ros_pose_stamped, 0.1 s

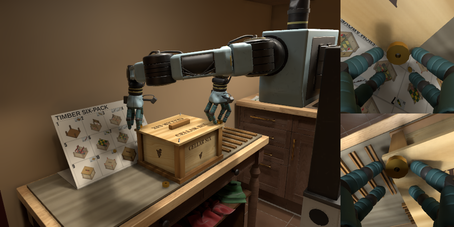R 349 22 199, 8 -3 -100, 33 94 0, 33, tips 18 -25 131, 19 24 131, -19 24 131, -19 -24 131. L 574 310 199, 6 5 -100, -68 73 0, 33, tips 19 25 131, 19 -24 131, -19 -24 131, -19 24 131. Base. Camera -273 914 533, 69 -67 -27, -70 -71 -3
right_pose: {position: {x: 0.3492, y: 0.0217, z: 0.1990}, orientation: {x: 0.169, y: 0.985, z: -0.007, w: 0.044}}
right_gripper: {position: 0.0326}
right_thumb: {thumb_x: 0.0183, thumb_y: -0.0248, thumb_z: 0.1311}
right_index: {index_x: 0.0186, index_y: 0.0240, index_z: 0.1314}
right_middle: {middle_x: -0.0186, middle_y: 0.0235, middle_z: 0.1307}
right_ring: {ring_x: -0.0186, ring_y: -0.0241, ring_z: 0.1308}
left_pose: {position: {x: 0.5742, y: 0.3102, z: 0.1988}, orientation: {x: -0.367, y: 0.929, z: 0.013, w: 0.039}}
left_gripper: {position: 0.0329}
left_thumb: {thumb_x: 0.0189, thumb_y: 0.0247, thumb_z: 0.1311}
left_index: {index_x: 0.0186, index_y: -0.0244, index_z: 0.1307}
left_middle: {middle_x: -0.0186, middle_y: -0.0237, middle_z: 0.1309}
left_ring: {ring_x: -0.0186, ring_y: 0.0240, ring_z: 0.1308}
base: {forward: 0.0000, left: 0.0000, turn_left: 0.000}

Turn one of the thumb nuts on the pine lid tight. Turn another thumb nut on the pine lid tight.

right_pose: {position: {x: 0.3498, y: 0.0226, z: 0.1990}, orientation: {x: 0.136, y: 0.990, z: -0.006, w: 0.045}}
right_gripper: {position: 0.0323}
right_thumb: {thumb_x: 0.0183, thumb_y: -0.0245, thumb_z: 0.1311}
right_index: {index_x: 0.0186, index_y: 0.0238, index_z: 0.1314}
right_middle: {middle_x: -0.0186, middle_y: 0.0234, middle_z: 0.1307}
right_ring: {ring_x: -0.0186, ring_y: -0.0235, ring_z: 0.1308}
left_pose: {position: {x: 0.5732, y: 0.3114, z: 0.1989}, orientation: {x: -0.400, y: 0.916, z: 0.015, w: 0.038}}
left_gripper: {position: 0.0327}
left_thumb: {thumb_x: 0.0189, thumb_y: 0.0245, thumb_z: 0.1310}
left_index: {index_x: 0.0186, index_y: -0.0250, index_z: 0.1307}
left_middle: {middle_x: -0.0186, middle_y: -0.0233, middle_z: 0.1309}
left_ring: {ring_x: -0.0186, ring_y: 0.0236, ring_z: 0.1309}
